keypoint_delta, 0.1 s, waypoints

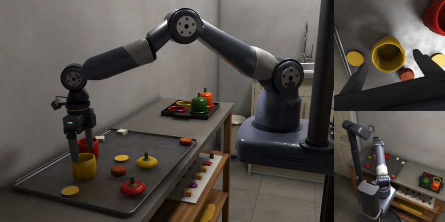R -261 373 878, 0 100 -1, 17 0 98, 92. Base. Camera 461, -1 28 96, 100 3 0

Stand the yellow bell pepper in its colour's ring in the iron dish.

R501500501 B500500500
